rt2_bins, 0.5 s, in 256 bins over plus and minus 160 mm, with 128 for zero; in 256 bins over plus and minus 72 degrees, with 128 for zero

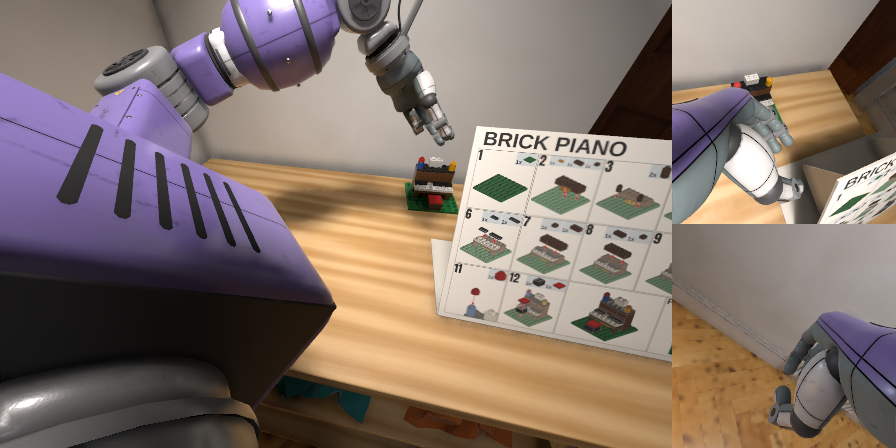R 454 -490 327, 0 0 -100, 76 -65 0, 7, tips 17 31 107, 18 63 108, 6 44 74, -10 40 66. L 531 341 239, 17 -73 -67, -73 -55 41, 38, tips 15 -21 124, 24 -73 125, 6 -74 125, -10 -41 65. Base. Head 60 40. Camera 171 74 391, 38 66 -64, 87 -50 0

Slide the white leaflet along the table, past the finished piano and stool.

0 128 128 128 128 128 128 238 128 128 128 128 128 128 128 128 128 128 128 128 109 109 149 116 127 148 149 128 128 128 128 128 128 128 128 128 128 128 128 128 128 128 128 128
